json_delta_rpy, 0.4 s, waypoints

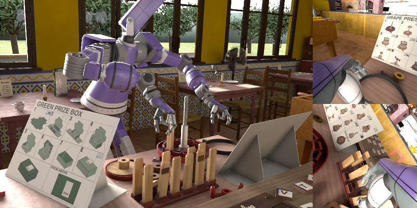R 500 -280 219, 4 -26 -97, 96 26 -3, 30, tips 14 24 124, 24 69 126, 6 69 125, -10 40 66. L 502 299 133, 29 -50 -82, -87 -50 0, 68, tips 15 -5 125, 24 -88 125, 6 -88 125, -10 -41 65. Base. Camera 1192 -1328 616, -56 80 -22, 82 58 3

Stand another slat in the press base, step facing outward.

{"right": {"position": {"x": 55.2, "y": -60.4, "z": -10.1}, "rotation": {"roll": -3.3, "pitch": -2.2, "yaw": -23.9}, "thumb": {"thumb_x": 0.1, "thumb_y": 0.0, "thumb_z": 0.0}, "index": {"index_x": 0.0, "index_y": 0.1, "index_z": 0.0}, "middle": {"middle_x": 0.0, "middle_y": 0.1, "middle_z": 0.0}, "ring": {"ring_x": 0.0, "ring_y": -0.4, "ring_z": -0.7}}, "left": {"position": {"x": 0.2, "y": 0.1, "z": 0.0}, "thumb": {"thumb_x": 0.1, "thumb_y": 0.4, "thumb_z": 0.0}, "index": {"index_x": 0.0, "index_y": -0.2, "index_z": 0.0}, "middle": {"middle_x": -0.1, "middle_y": -0.5, "middle_z": 0.0}, "ring": {"ring_x": 0.0, "ring_y": 0.0, "ring_z": -0.3}}}
